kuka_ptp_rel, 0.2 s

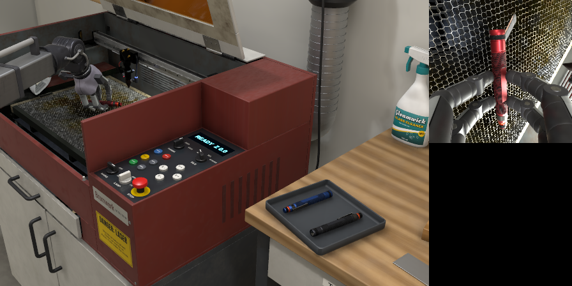R joints 21 113 113 0 -59 -6, 829 -291 32, 48 -18 -86, 84 -19 51, 13, tips 19 -15 146, 18 14 147, -18 15 146, -18 -14 146. Torso joints 792. Camera -714 -724 746, 87 4 -48, 5 -100 0

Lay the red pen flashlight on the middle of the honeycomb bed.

PTP_REL {A1 -0.02, A2 9.9, A3 9.9, A4 0.09, A5 -5.22, A6 0.04}
GRIP(0.0)
